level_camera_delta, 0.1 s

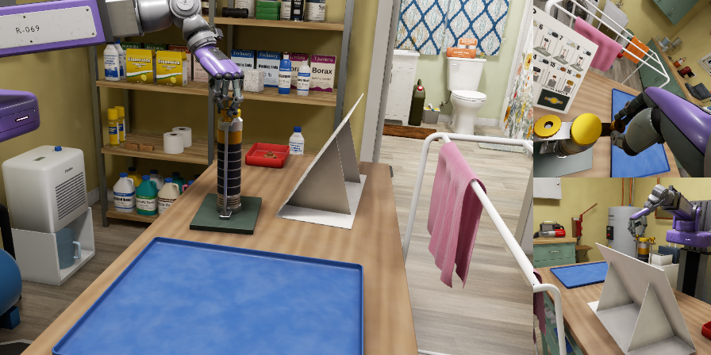R -78 218 1035, 0 100 2, 80 1 -61, 19, tips 15 30 122, 24 63 123, 6 64 123, -8 28 66, -17 31 57. Base. Camera 503, 2 34 94, 100 -5 0

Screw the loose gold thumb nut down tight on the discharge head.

R500500499498558501485t502516495i498490498m500492497r500500498l500501501 B500500500
